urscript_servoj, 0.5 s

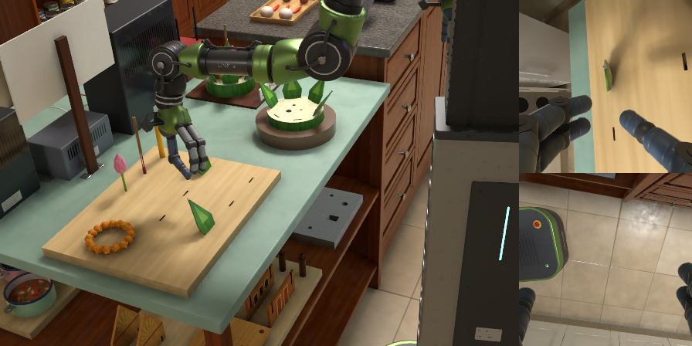R joints -28 45 35 19 -115 31, 563 71 188, 0 0 -100, 100 0 0, 126, tips 0 -75 146, 12 74 147, -12 74 147. L joints 84 10 79 -11 -83 150, 35 618 126, -52 -43 -74, 34 69 -64, 26, tips 0 22 146, 12 -21 147, -12 -21 147. Torso joints 804. Base. Camera -1114 174 896, 81 21 -55, 20 -98 -7
servoj([-0.4841, 0.7882, 0.6113, 0.3378, -2.0157, 0.5327]) # right
rq_move(0) # right
set_thumb([0.000, -0.075, 0.146]) # right
set_index([0.012, 0.074, 0.147]) # right
set_middle([-0.012, 0.074, 0.147]) # right
servoj([1.4691, 0.1733, 1.3749, -0.1950, -1.4451, 2.6223]) # left
rq_move(203) # left
set_thumb([0.000, 0.022, 0.146]) # left
set_index([0.012, -0.021, 0.147]) # left
set_middle([-0.012, -0.021, 0.147]) # left
set_torso([0.804])
set_base([0.000, 0.000, 0.0000])

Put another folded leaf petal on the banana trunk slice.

servoj([-0.4835, 0.7915, 0.6043, 0.3369, -2.0129, 0.5310]) # right
servoj([1.5963, 0.2034, 1.2859, -0.1889, -1.3580, 2.7394]) # left
set_index([0.012, -0.020, 0.147]) # left
set_base([0.000, 0.000, -0.0005])
